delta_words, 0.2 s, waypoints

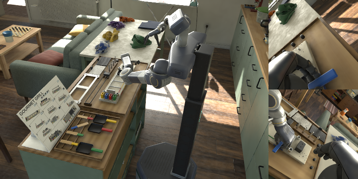R 171 853 1873, 1 100 0, -97 1 25, 96, tips 15 -12 123, 21 106 124, 4 106 125, -13 107 122, -28 104 102. L -6 1102 1810, -2 100 1, -24 1 -97, 12, tips 15 -33 124, 24 -59 126, 6 -60 125, -10 -43 56, -22 -42 51. Base. Camera 1154, 2 58 82, 100 -3 0

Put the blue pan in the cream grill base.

R right 0 L right 0 tipaway 0 close 12t501485495i498509497m500507497r500501500l501500500 B500500500
